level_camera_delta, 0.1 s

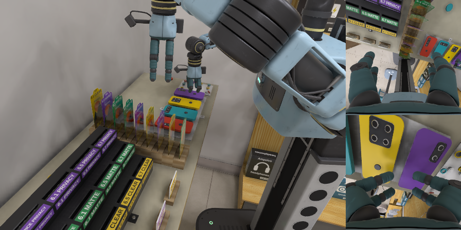R 131 504 1024, 7 100 -1, -5 1 100, 31, tips 19 -23 110, 19 24 110, -19 25 110, -19 -24 110. L -15 231 607, 0 100 0, -1 0 100, 112, tips 19 66 131, 19 -66 131, -19 -66 131, -19 66 131. Base. Camera 568, 4 53 85, 100 -7 0

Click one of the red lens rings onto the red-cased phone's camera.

R522502547501487496494t500504499i500496499m500495498r500504499 L500500500 B500500500
